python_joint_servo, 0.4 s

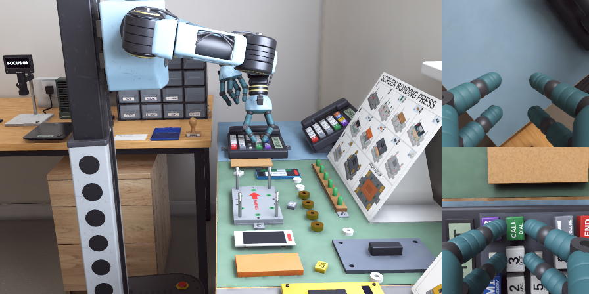R joints 79 3 -103 84 80 -94 -90, 397 -4 56, -4 -31 -95, -99 13 0, 14, tips 19 -15 131, 19 15 131, -19 15 132, -19 -16 132. L joints 98 92 -116 132 -100 60 -97, 374 287 111, 21 -23 -95, -74 -68 0, 25, tips 19 20 131, 19 -21 131, -19 -21 131, -19 20 131. Torso joints 715. Base. Camera 110 -1344 501, 12 94 -33, 99 -13 -2
right.servo_j([1.380, 0.060, -1.790, 1.460, 1.404, -1.640, -1.568])
right.gripper.move(0.014)
right.move_thumb(0.019, -0.015, 0.131)
right.move_index(0.019, 0.015, 0.131)
right.move_middle(-0.019, 0.015, 0.132)
right.move_ring(-0.019, -0.016, 0.132)
left.servo_j([1.715, 1.610, -2.016, 2.311, -1.747, 1.041, -1.687])
left.gripper.move(0.025)
left.move_thumb(0.019, 0.020, 0.131)
left.move_index(0.019, -0.021, 0.131)
left.move_middle(-0.019, -0.021, 0.131)
left.move_ring(-0.019, 0.020, 0.131)
torso.move(0.715)
base.move(0.000, 0.000, 0.000)

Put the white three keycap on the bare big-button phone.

right.servo_j([1.373, 0.040, -1.792, 1.424, 1.413, -1.650, -1.585])
right.gripper.move(0.031)
right.move_thumb(0.019, -0.024, 0.131)
right.move_index(0.019, 0.023, 0.131)
right.move_middle(-0.019, 0.021, 0.130)
right.move_ring(-0.019, -0.021, 0.130)
left.move_thumb(0.019, 0.021, 0.132)
left.move_middle(-0.019, -0.020, 0.131)
left.move_ring(-0.019, 0.021, 0.131)
